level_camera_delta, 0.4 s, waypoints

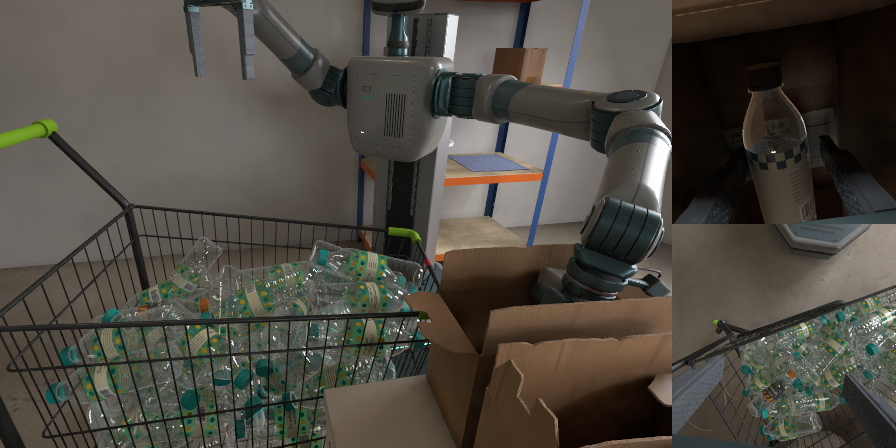R -226 43 846, 0 100 0, 83 0 -56, 128. L 303 458 446, -22 98 -2, 12 0 -99, 76. Camera 1096, 0 41 91, 100 -1 0

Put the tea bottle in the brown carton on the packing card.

R500500500500500500500 L500352499500500500500
